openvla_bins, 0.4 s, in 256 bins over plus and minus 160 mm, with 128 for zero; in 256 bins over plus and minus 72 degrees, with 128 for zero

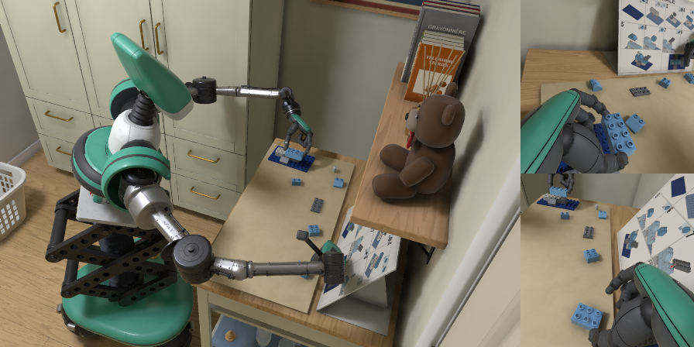R 147 249 1237, -39 48 78, 61 -50 61, 36, tips 15 12 124, 15 82 126, 6 43 74, -10 40 66, -22 39 59. L 130 -85 1616, -34 94 -8, -91 -30 28, 37, tips 20 -13 124, 19 -85 125, 6 -45 63, -10 -43 56, -22 -42 51. Base. Camera 1057, 5 -76 -65

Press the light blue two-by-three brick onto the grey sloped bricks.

128 128 128 128 128 128 96 128 128 128 128 128 128 128 128 128 128 128 128 128 128 128 136 120 157 129 130 130 57 128 128 128 128 128 128 128 128 128 128 128 128 128 128 128 128 128 128
